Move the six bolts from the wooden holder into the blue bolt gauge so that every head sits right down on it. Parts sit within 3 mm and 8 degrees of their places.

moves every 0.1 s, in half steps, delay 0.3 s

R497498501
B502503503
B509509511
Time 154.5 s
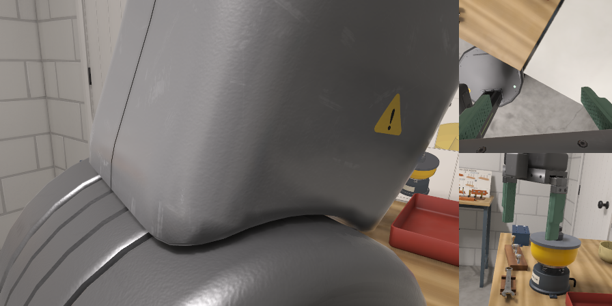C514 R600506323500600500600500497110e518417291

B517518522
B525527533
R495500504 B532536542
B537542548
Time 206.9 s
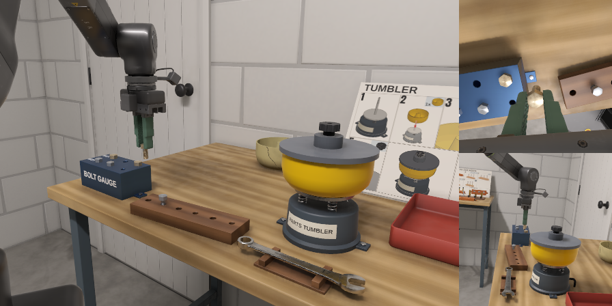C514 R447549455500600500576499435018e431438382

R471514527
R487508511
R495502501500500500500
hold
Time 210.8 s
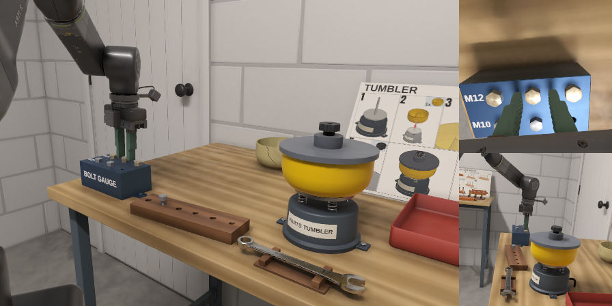C514 R435557467495600503579505439031e428444388

R557498417498508496500
R556500419498508496500
R558502420498506496500
R559504418497506498500
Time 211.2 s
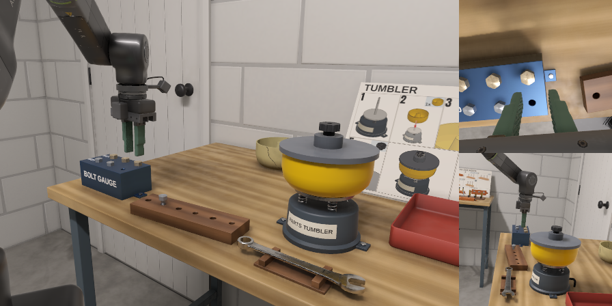C514 R446554451497600502576504435031e433435379

R554512423497506498500
R547524430499506497500
R534532448
R519532472
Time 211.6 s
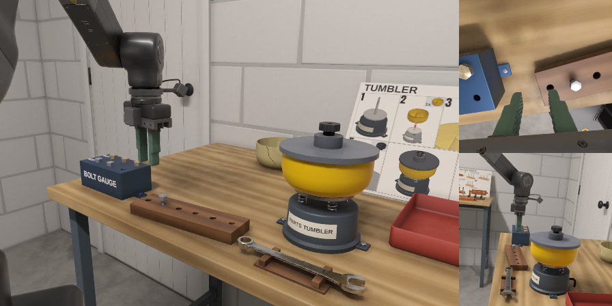C514 R459555434499600500573501432031e439430371

R507526488
hold
hold
hold
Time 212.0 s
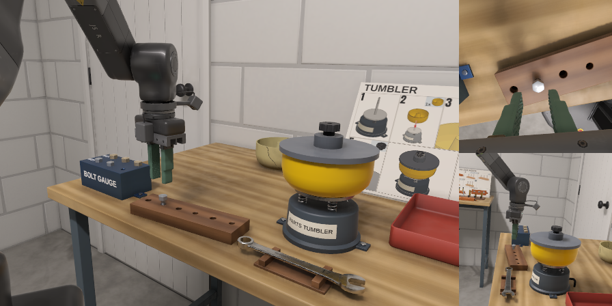C514 R466561425500600500572500430031e442431372

hold
hold
hold
R498500499
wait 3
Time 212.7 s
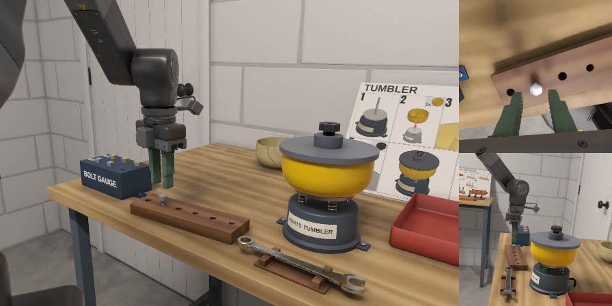C514 R466562425500600500572500430031e442431372

R499518497
R500536496500502500500
R502536497
R501522498
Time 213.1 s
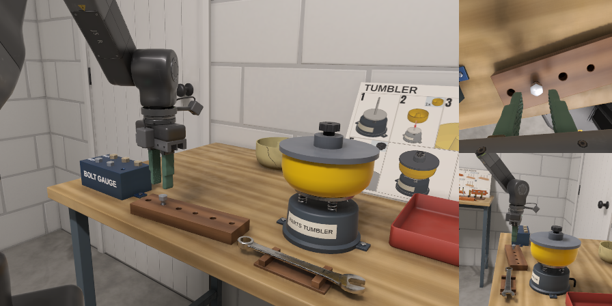C514 R466564425500600500572500430031e442432373

R498510499
hold
hold
R499498497500500500469
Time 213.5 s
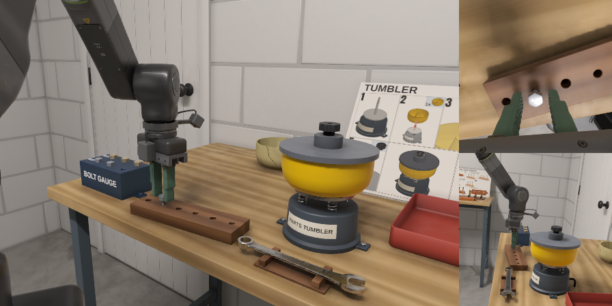C514 R466570425500600500571500430031e442435377

hold
hold
hold
hold
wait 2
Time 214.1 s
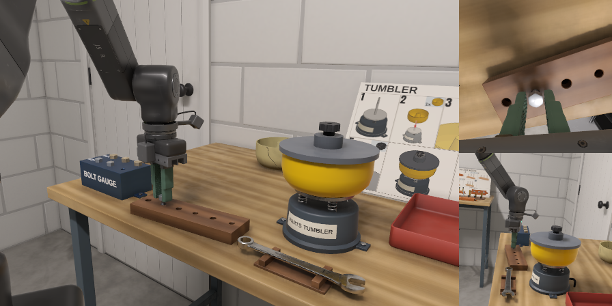C514 R466570425500600500571500430016e442435378

hold
R499472497
R498442499
R490418506500496500500
R479412516500492500500
R457428538500492500500
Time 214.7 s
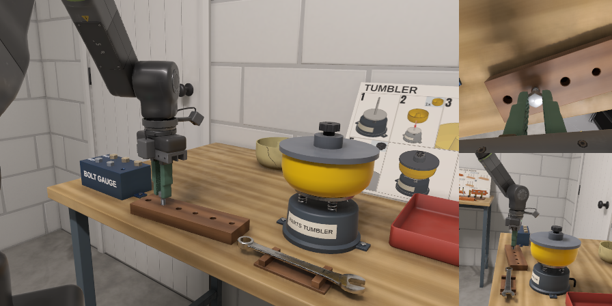C514 R466564425500600500571500430016e442432373

R438454556500492500500
R426480568500490500500
R423496569500490500500
R426504568500490500500
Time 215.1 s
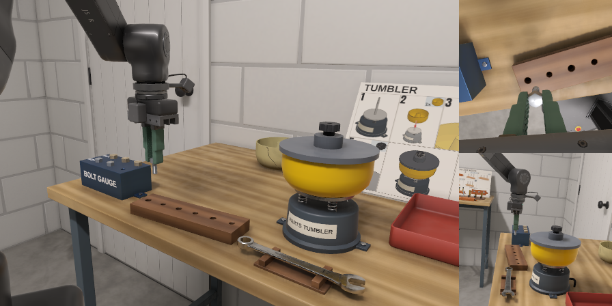C514 R457549433500600500575500434016e437428368

R432508562502492501500
R449514545
R469516526
R487510511
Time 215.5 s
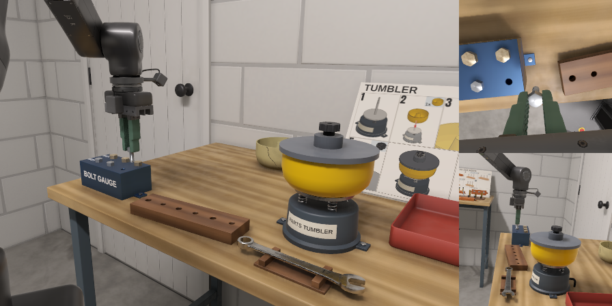C514 R441550448500600500580499439016e429434376

hold
R499498497
hold
R499500497
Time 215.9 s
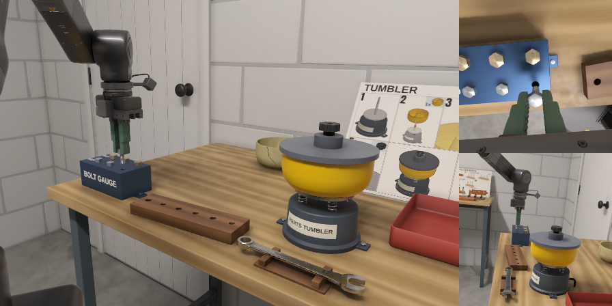C514 R437552452500600500580500440016e427436379

R501508498
R501516498
R500520500
R499518497
R499522497
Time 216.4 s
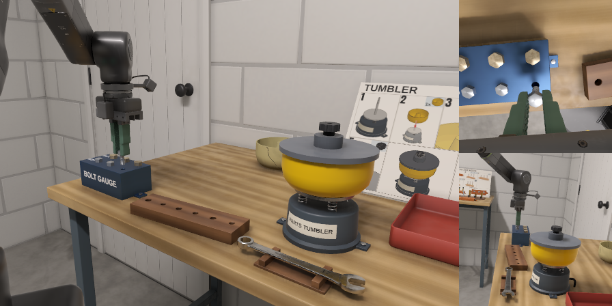C514 R437554452500600500580500440016e427437380

R499526497
R501524498
R501518498
R499510497
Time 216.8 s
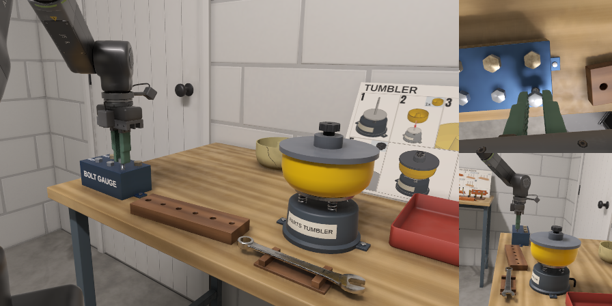C514 R437559452500600500580500440016e427439383

hold
hold
R499498497500500500515
hold
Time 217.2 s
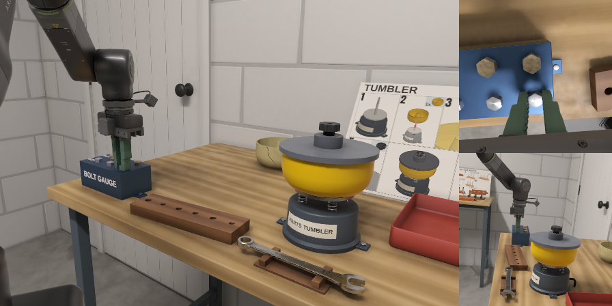C514 R437562452500600500580500440016e427440384

hold
hold
R501482498
R501454498
R495424504500500500540
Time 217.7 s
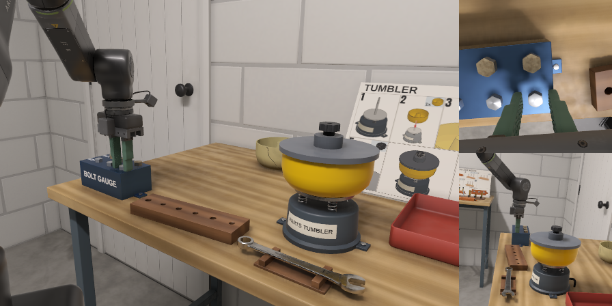C514 R437562452500600500580500440031e427440384

R486404513500500500540
R474402524500500500540
R466408536500500500539
R466426536
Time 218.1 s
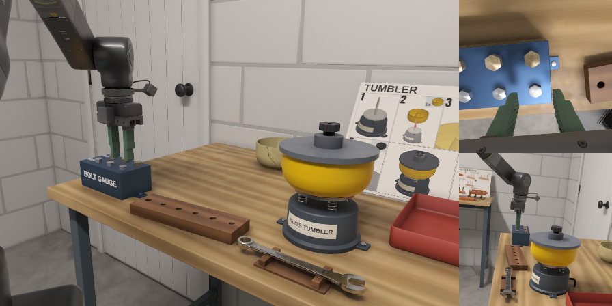C514 R437550453500600500580500440063e427435378

R473444526
R485466514
hold
R498498499
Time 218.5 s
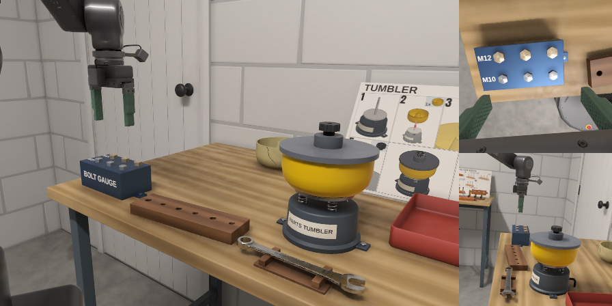C514 R430533460500600500580500440110e425434376

hold
hold
hold
hold
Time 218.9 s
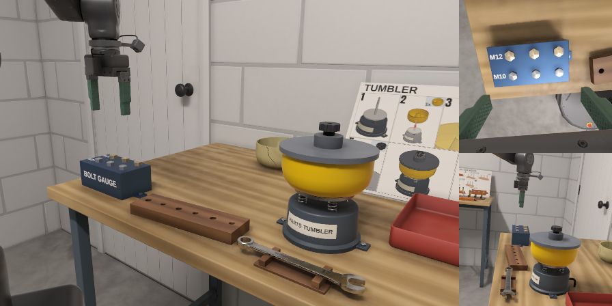C514 R429530461500600500580500440110e425434376

hold
hold
hold
hold
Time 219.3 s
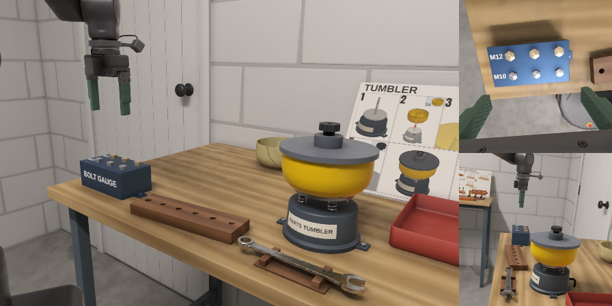C514 R429530461500600500580500440110e425434376

hold
hold
hold
hold
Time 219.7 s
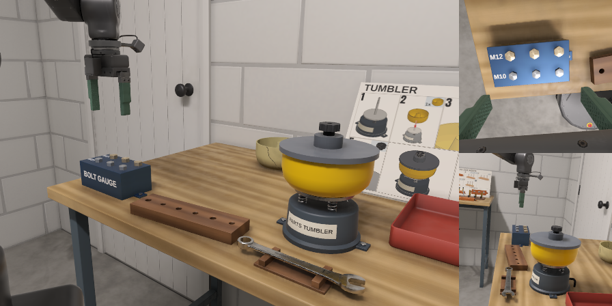C514 R429530461500600500580500440110e425434376

done
